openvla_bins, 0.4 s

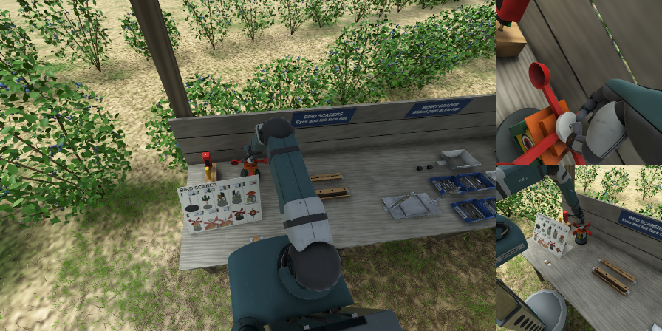R 16 -43 1118, 16 57 80, -41 -70 58, 0, tips 18 36 106, 19 55 108, 6 44 68. Base. Camera 1051, 0 -60 -80

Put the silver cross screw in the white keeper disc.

128 130 131 128 128 128 0 128 128 128 128 128 128 128 128 128 128 128 128
